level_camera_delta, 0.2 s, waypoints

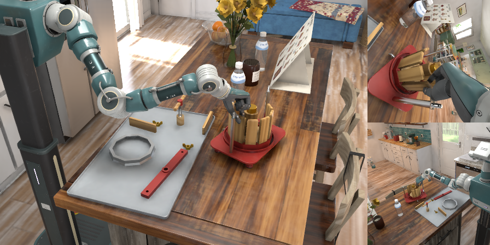R 188 740 1115, 33 91 -24, 64 -3 76, 0, tips 15 37 125, 16 58 125, 7 45 63, -10 43 56, -22 42 51. Base. Camera 904, -1 56 83, 100 2 0

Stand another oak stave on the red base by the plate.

R500493500499501499500t500498500i500501500m500500500r500500500l500500500 B500500500
